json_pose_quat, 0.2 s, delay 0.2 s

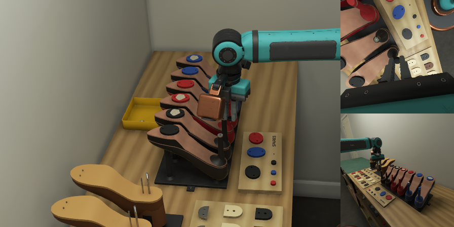R 577 127 238, 0 0 -100, -99 13 0, 14. Base. Camera 216 1468 1174, 32 -77 -55, -94 -33 -8
{"arm": {"position": [0.577, 0.127, 0.238], "rotation": [0.002, 0.661, -0.750, 0.001], "gripper": 0.014}, "base": [0.000, 0.000, 0.000]}

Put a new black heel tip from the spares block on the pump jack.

{"arm": {"position": [0.601, 0.157, 0.222], "rotation": [0.000, 0.661, -0.750, 0.000], "gripper": 0.000}}
